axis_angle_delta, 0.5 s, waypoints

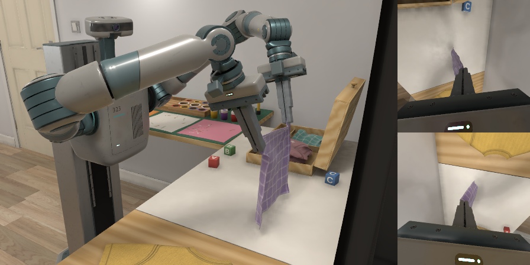R 703 -181 249, 29 31 -91, -96 4 -29, 2. L 701 38 253, 29 -31 -90, 95 5 29, 2. Base. Camera 980 -897 549, -49 80 -33, 85 52 -1

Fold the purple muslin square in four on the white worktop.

right position: -4.2 -0.1 -3.8; rotation: 0.02 -0.99 -0.13 2.6; gripper: 0.0
left position: -4.2 0.0 -3.8; rotation: 0.17 -0.98 0.07 3.0; gripper: 0.0
